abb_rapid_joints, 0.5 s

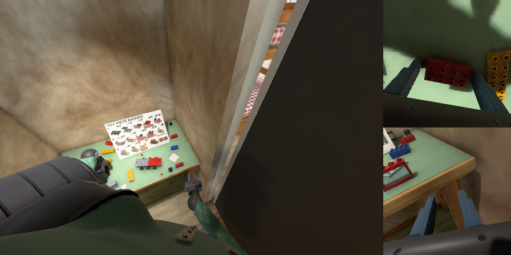R joints 2 12 -64 92 -60 -35 79, 504 210 -7, 82 47 -33, 48 -88 -5, 35. L joints -26 20 47 98 32 -93 105, 254 787 22, 0 0 -100, 58 81 0, 80. Torso joints 901. Base. Head 25 45. Camera 128 41 913, 64 30 -71, 42 -91 0
T_ROB_R: MoveAbsJ [2.4,12.4,-64.1,92.3,-60.1,-34.8,79.1], vmax, fine, tool0;
T_ROB_R: g_MoveTo 34.5;
T_ROB_L: MoveAbsJ [-25.7,19.9,47.0,98.2,31.9,-92.7,105.1], vmax, fine, tool0;
T_ROB_L: g_MoveTo 80.0;
Set_torso [901.2];
Set_base [0.0,0.0,0.0];
Set_head [25.0,45.0];

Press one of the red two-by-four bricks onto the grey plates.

T_ROB_L: MoveAbsJ [-25.5,19.8,46.8,97.6,31.7,-92.4,104.9], vmax, fine, tool0;
T_ROB_L: g_MoveTo 41.6;
Set_base [0.1,0.0,0.0];
Set_head [24.9,45.0];
